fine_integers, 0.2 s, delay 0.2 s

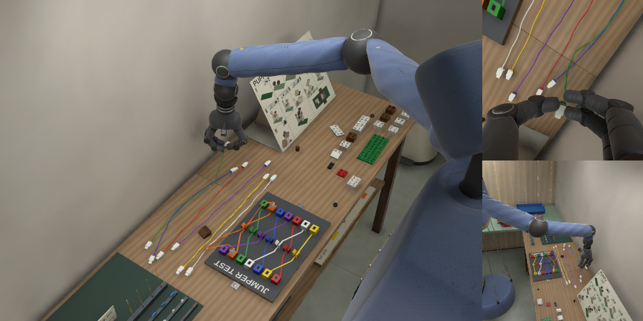R 950 -363 113, 5 0 -100, 81 59 4, 5, tips 0 -16 159, 15 10 159, -15 14 161. Base. Camera -80 654 1445, 49 -52 -69, -73 -68 -1
95007,-36327,11270,14096,27566,336,478,0,-1555,15892,1517,992,15930,-1517,1353,16111,0,0,0

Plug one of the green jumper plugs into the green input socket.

93157,-28569,19637,14811,26370,1973,0,0,-1285,15720,1517,934,15928,-1517,917,15915,-3,0,2
